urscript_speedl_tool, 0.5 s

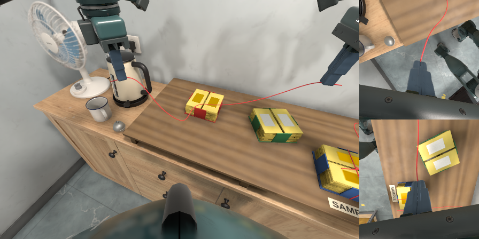R 330 170 297, -2 100 1, 24 -1 97, 0. L -140 177 329, 0 100 0, 51 1 -86, 0. Base. Head 0 45. Camera 1283, 0 71 71, 100 0 0

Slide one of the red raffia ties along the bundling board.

speedl(in_tool([-0.027, -0.003, -0.014, -0.01, -0.01, -0.11]), a=5) # right
rq_move(254) # right
speedl(in_tool([-0.003, 0.012, -0.023, 0.01, 0.00, 0.14]), a=5) # left
rq_move(255) # left
set_base([0.000, 0.000, 0.000])
set_head([0.00, 0.00])
